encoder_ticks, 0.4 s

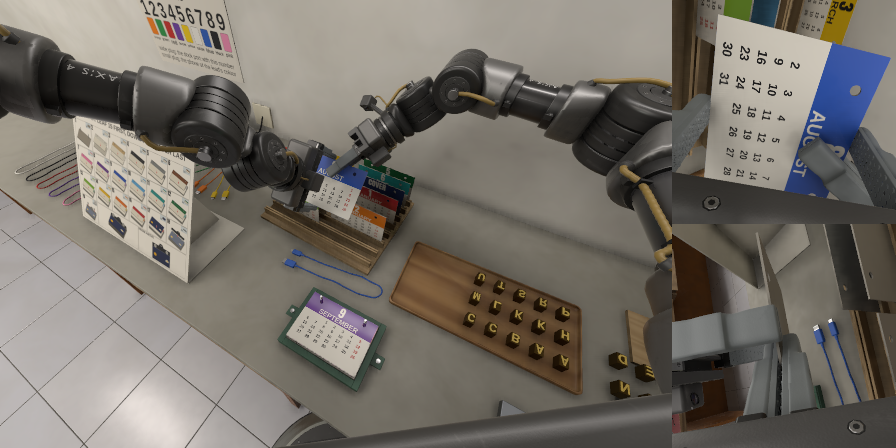R joints 92 31 -91 84 -45 35 -59, 588 -55 210, -9 80 -59, 57 -44 -69, 1. L joints 111 13 -115 112 -39 -27 56, 578 -25 194, 56 -45 -69, 55 -43 72, 104. Torso joints 741. Base. Head -6 50. Camera 127 -9 583, 64 -7 -76, -11 -99 0
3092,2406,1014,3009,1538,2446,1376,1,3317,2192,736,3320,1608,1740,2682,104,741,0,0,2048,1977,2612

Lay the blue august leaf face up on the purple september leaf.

3092,2406,1014,3008,1538,2446,1375,20,3316,2192,736,3319,1608,1740,2681,98,741,0,0,2048,1976,2612
